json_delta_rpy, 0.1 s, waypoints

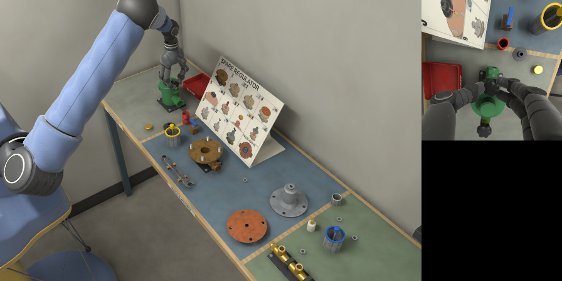R 839 10 155, -1 0 -100, -100 10 1, 21, tips 0 -24 175, 15 18 178, -15 20 177. Base. Camera -140 -1196 1233, 51 52 -68, 70 -72 -2

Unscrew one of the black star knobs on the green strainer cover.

{"arm": {"position": {"x": 0.6, "y": 2.1, "z": 1.7}, "rotation": {"roll": 0.3, "pitch": -0.3, "yaw": 46.5}, "grip": 0.04, "thumb": {"thumb_x": 0.0, "thumb_y": 38.4, "thumb_z": -21.0}, "index": {"index_x": 0.0, "index_y": -32.0, "index_z": -15.6}, "middle": {"middle_x": 0.0, "middle_y": -31.5, "middle_z": -14.7}}}
